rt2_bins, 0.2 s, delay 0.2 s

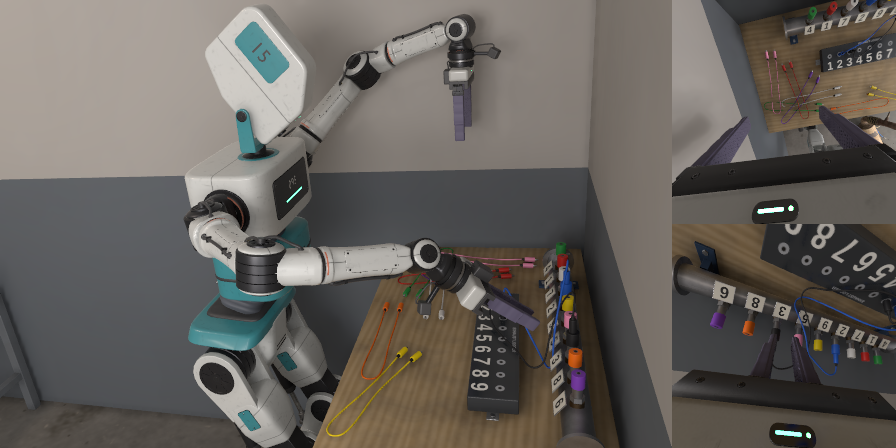R 706 -213 979, 74 26 -62, -33 94 0, 27. L 517 323 1216, 0 0 -100, 0 -100 0, 128. Base. Camera 746 -1303 1659, -33 86 -39, 94 31 -11

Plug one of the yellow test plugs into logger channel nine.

0 92 138 115 127 131 153 201 128 128 128 128 128 128 0 128 128 128
